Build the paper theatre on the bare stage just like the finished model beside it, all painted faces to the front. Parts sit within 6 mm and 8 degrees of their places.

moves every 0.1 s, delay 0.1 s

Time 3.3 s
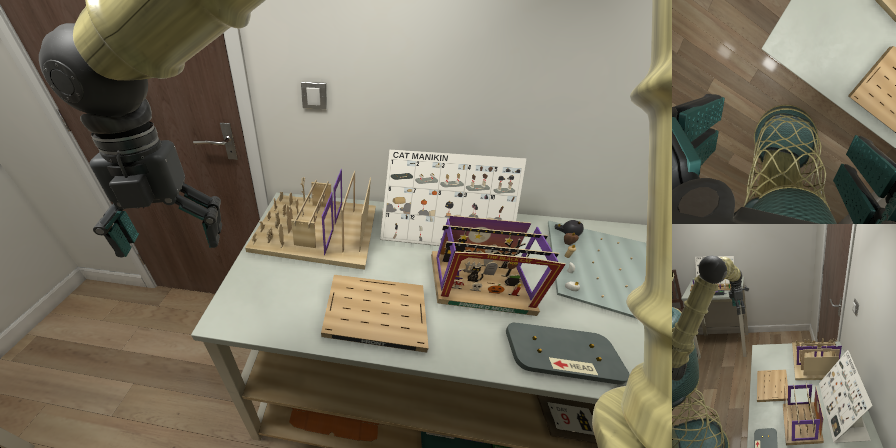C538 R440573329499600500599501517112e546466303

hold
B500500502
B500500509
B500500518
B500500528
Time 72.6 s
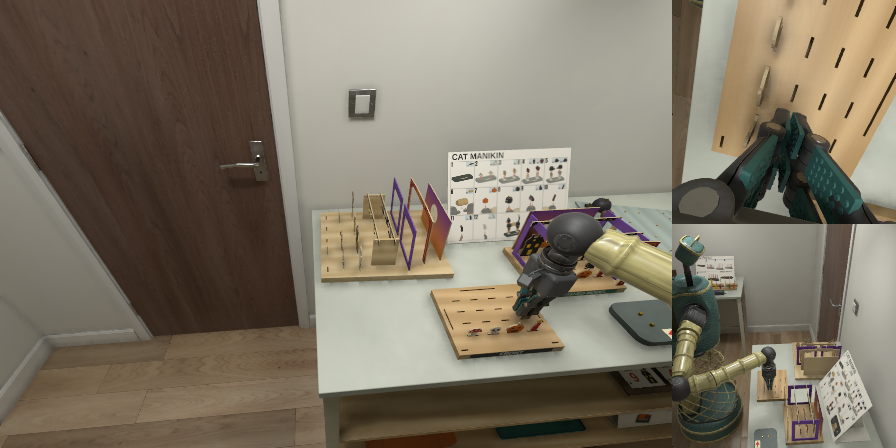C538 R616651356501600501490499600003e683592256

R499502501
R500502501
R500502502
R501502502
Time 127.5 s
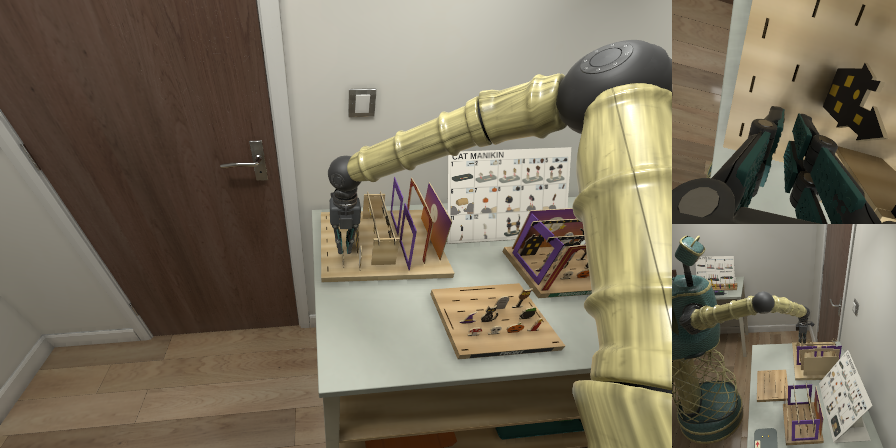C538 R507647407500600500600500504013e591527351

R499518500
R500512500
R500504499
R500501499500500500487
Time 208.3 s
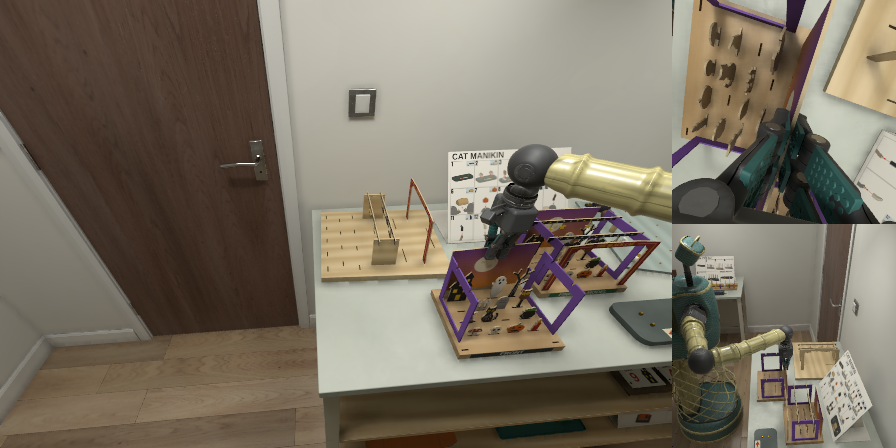C538 R599626379500600500491500600003e674558286

hold
R502502500
R502502498
hold
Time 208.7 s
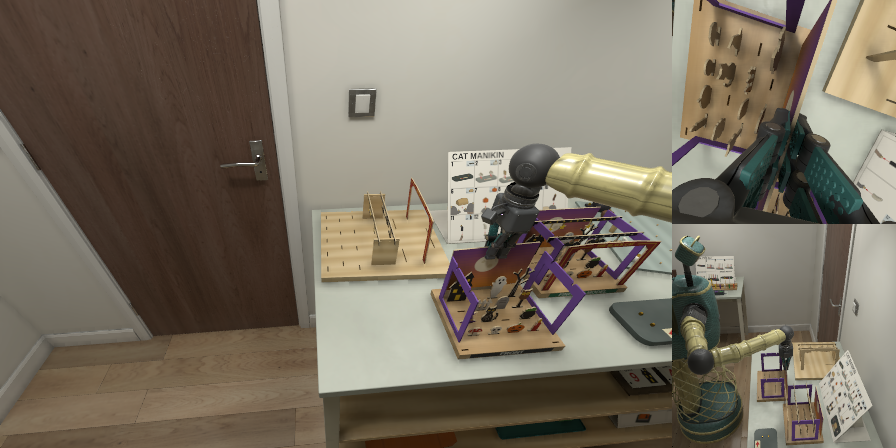C538 R600626379499600500491500600003e674558285

hold
R500502499
R499502498
hold
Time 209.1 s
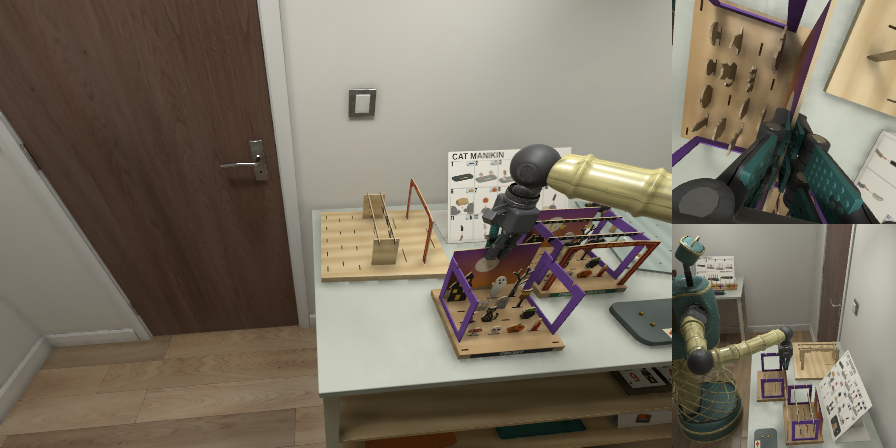C538 R600626379500600501491499600003e674559285

R499502499
R498502499
hold
R499501500
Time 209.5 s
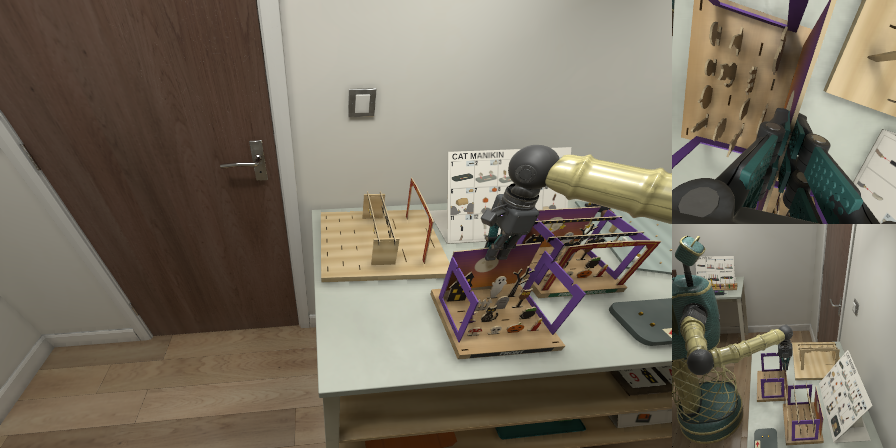C538 R599626378501600501491499600003e674558285

hold
R500502500
hold
R499503500
hold
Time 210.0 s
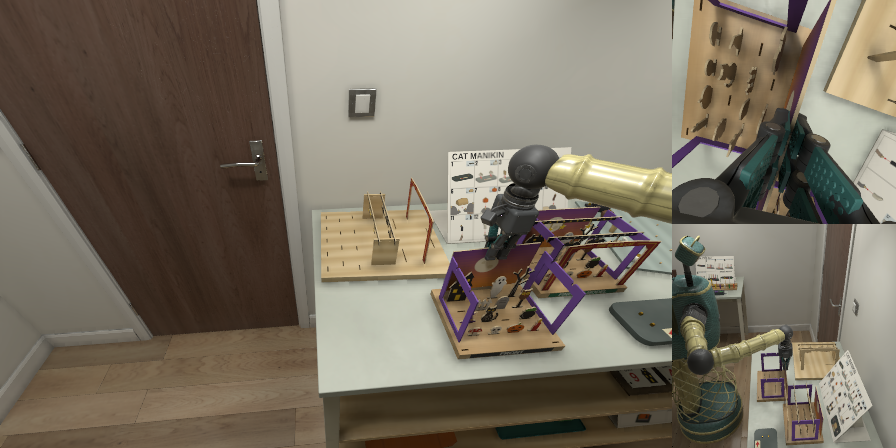C538 R599626379501600501491499600003e674558286

R499502500
R498502500
R499502501
R499501502
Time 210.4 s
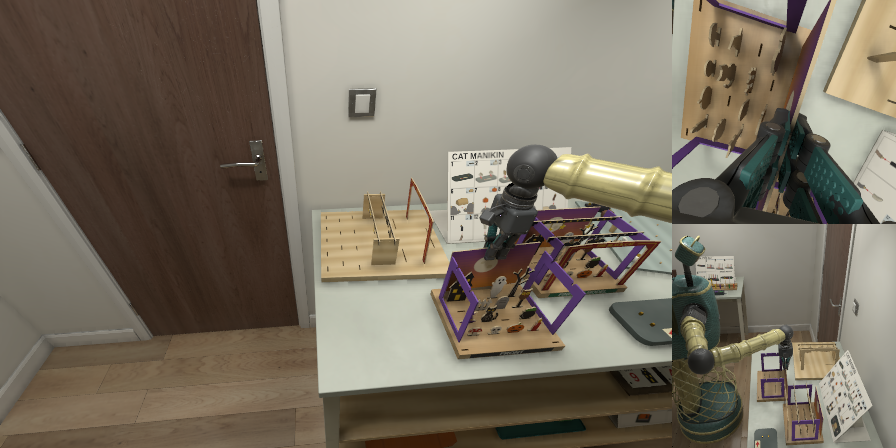C538 R599627379501600500491500600003e674557286

R500501501
R501502500
R501502500
R501502501
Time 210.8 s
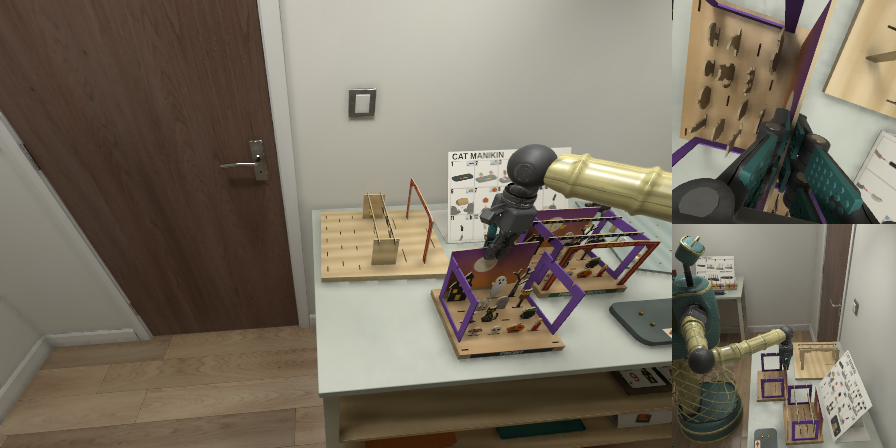C538 R599627379500600500491500600003e674558286

R502502501
R502502500
R503502499
R503502499
